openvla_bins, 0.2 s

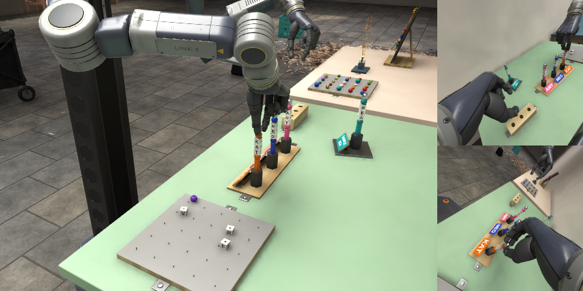R 88 -42 809, -1 89 46, 38 -42 82, 9, tips 14 35 124, 24 59 125, 6 58 126, -10 40 66, -21 39 60. L 241 -277 1132, -21 97 11, -63 -22 74, 18, tips 15 -23 124, 15 -71 126, 6 -43 74, -10 -40 66, -21 -39 59. Base. Camera 487, 0 -88 -47

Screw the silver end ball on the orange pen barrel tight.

127 128 127 127 197 163 0 129 134 126 127 125 127 128 126 127 128 128 126 128 128 126 128 128 128 128 128 128 48 128 128 128 128 128 128 128 128 128 128 128 128 128 128 128 128 128 128
